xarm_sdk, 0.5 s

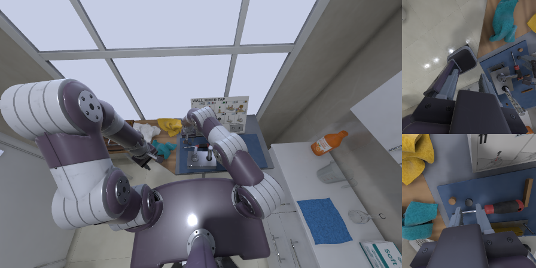R 507 36 72, 1 1 -100, -2 -100 -1, 32. L 270 217 286, 0 -1 -100, 75 -66 0, 50. Base. Camera 12 -4 928, 53 -5 -84, -9 -100 0
right.set_servo_cartesian([506.8, 35.9, 72.0, -179.5, -0.6, -0.9])
right.set_gripper_position(291)
left.set_servo_cartesian([270.0, 217.3, 286.1, 179.9, 0.4, 48.9])
left.set_gripper_position(456)
base.move(0.0, 0.0, 0.0)

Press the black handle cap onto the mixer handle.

right.set_servo_cartesian([508.0, 37.0, 44.4, -179.7, -0.6, -0.9])
left.set_servo_cartesian([270.1, 217.1, 286.1, 179.9, 0.4, 48.9])
